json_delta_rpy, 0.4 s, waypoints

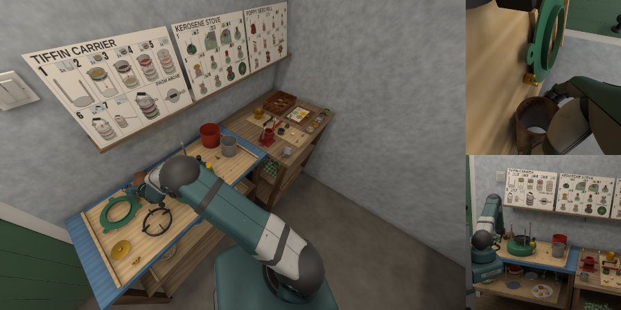R 525 556 46, 82 15 -55, -17 98 1, 75, tips 15 2 124, 24 92 125, 7 92 125. Base. Camera 17 161 773, 65 -10 -75, -15 -99 0

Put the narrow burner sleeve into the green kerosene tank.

{"arm": {"position": {"x": -12.8, "y": -2.1, "z": -0.8}, "rotation": {"roll": -0.1, "pitch": 0.0, "yaw": 0.7}, "thumb": {"thumb_x": 0.0, "thumb_y": 0.4, "thumb_z": 0.0}, "index": {"index_x": 0.0, "index_y": 0.2, "index_z": 0.0}, "middle": {"middle_x": -0.1, "middle_y": 0.7, "middle_z": 0.0}}, "base": {"forward": -0.1, "left": 0.0, "turn_left": 0.0}}
